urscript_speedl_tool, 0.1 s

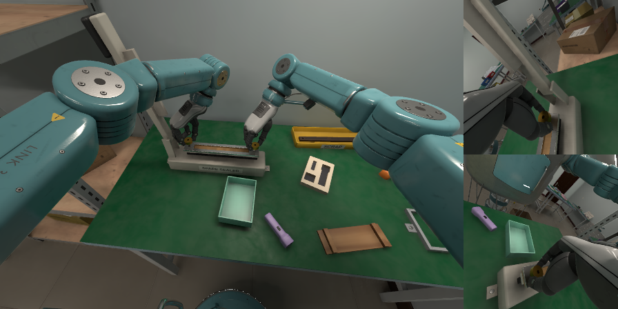R 73 395 389, 0 100 0, -81 0 -58, 11, tips 16 28 124, 16 64 125, 7 45 64. L -142 395 412, 0 100 0, 81 0 59, 11, tips 15 -29 124, 15 -65 125, 7 -45 63. Base. Camera 513, 0 75 66, 100 0 0

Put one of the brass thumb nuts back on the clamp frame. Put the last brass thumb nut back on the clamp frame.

speedl(in_tool([-0.001, -0.001, 0.022, 0.00, 0.00, 0.00]), a=5) # right
rq_move(255) # right
set_thumb([0.000, 0.000, 0.000]) # right
set_index([0.000, 0.000, 0.000]) # right
set_middle([0.000, 0.000, 0.000]) # right
speedl(in_tool([0.004, 0.003, 0.024, 0.00, 0.00, 0.00]), a=5) # left
rq_move(255) # left
set_thumb([0.000, 0.000, 0.000]) # left
set_index([0.000, 0.000, 0.000]) # left
set_middle([0.000, 0.000, 0.000]) # left
set_base([0.000, 0.000, 0.00])
